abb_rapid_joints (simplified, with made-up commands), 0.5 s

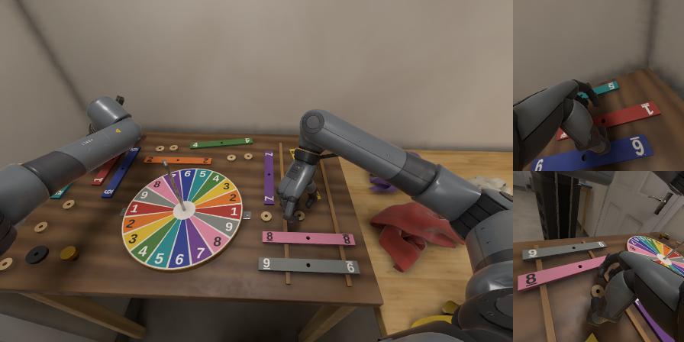R joints 34 57 -33 108 107 -102 -58, 420 -203 22, -27 -17 -95, -44 90 -3, 24, tips 17 18 108, 26 74 109, 6 44 75, -13 40 67. L joints 69 40 -74 56 46 -82 128, 761 326 27, 27 -5 -96, -6 -100 3, 24, tips 18 -18 108, 26 -74 109, 6 -44 75, -13 -41 67. Torso joints 628. Base. Camera 129 -18 523, 67 -15 -73, -22 -98 0
T_ROB_R: MoveAbsJ [33.9,57.4,-33.1,108.5,107.1,-101.6,-58.4], v10, fine, tool0;
T_ROB_R: g_MoveTo 24.2;
T_ROB_R: Set_thumb [17.4,18.3,107.6];
T_ROB_R: Set_index [26.5,74.4,109.2];
T_ROB_R: Set_middle [5.6,43.7,75.4];
T_ROB_R: Set_ring [-13.1,40.3,67.1];
T_ROB_L: MoveAbsJ [68.6,39.9,-73.8,56.0,46.3,-82.2,128.4], v10, fine, tool0;
T_ROB_L: g_MoveTo 24.2;
T_ROB_L: Set_thumb [17.5,-18.3,107.6];
T_ROB_L: Set_index [26.5,-74.1,109.2];
T_ROB_L: Set_middle [5.6,-43.8,75.4];
T_ROB_L: Set_ring [-13.1,-40.5,66.8];
Set_torso [627.5];
Set_base [0.0,0.0,0.0];

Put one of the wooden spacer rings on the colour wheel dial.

T_ROB_R: MoveAbsJ [33.8,56.9,-33.6,108.0,106.2,-101.2,-58.8], v20, fine, tool0;
T_ROB_R: g_MoveTo 24.6;
T_ROB_R: Set_thumb [17.3,18.1,107.9];
T_ROB_R: Set_index [26.6,74.5,109.2];
T_ROB_R: Set_middle [5.6,43.9,75.7];
T_ROB_R: Set_ring [-13.1,40.3,67.7];
T_ROB_L: MoveAbsJ [68.4,39.7,-74.0,55.6,46.0,-81.7,128.5], v10, fine, tool0;
T_ROB_L: Set_thumb [17.4,-18.0,107.9];
T_ROB_L: Set_index [26.6,-74.5,109.2];
T_ROB_L: Set_middle [5.6,-43.9,75.8];
T_ROB_L: Set_ring [-13.1,-40.5,66.2];
